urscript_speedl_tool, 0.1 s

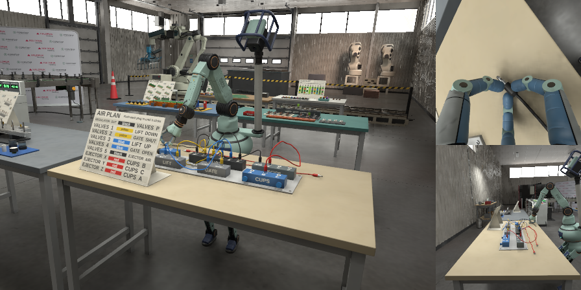R -317 502 1879, -54 84 3, 84 54 -4, 15, tips 0 -16 133, 13 6 133, -13 7 133. Base. Camera 510, 1 25 97, 100 -3 0

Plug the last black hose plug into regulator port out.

speedl(in_tool([0.000, 0.000, 0.000, 0.00, 0.00, 0.00]), a=5)
rq_move(255)
set_thumb([0.000, 0.022, -0.010])
set_index([-0.031, -0.017, -0.011])
set_middle([0.031, -0.016, -0.019])
set_base([0.000, 0.000, 0.00])
